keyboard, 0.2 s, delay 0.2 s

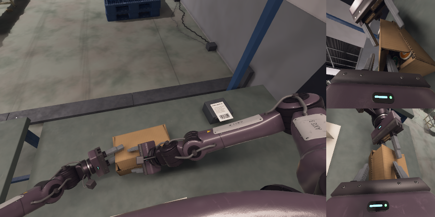R -121 640 219, -74 67 13, -24 -43 87, 70. L -174 650 260, 83 14 54, 7 94 -34, 35. Base. Head -13 53. Camera 764, 0 80 60, 100 0 0

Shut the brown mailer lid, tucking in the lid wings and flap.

R> x1 L> a18 r2 s11 x1
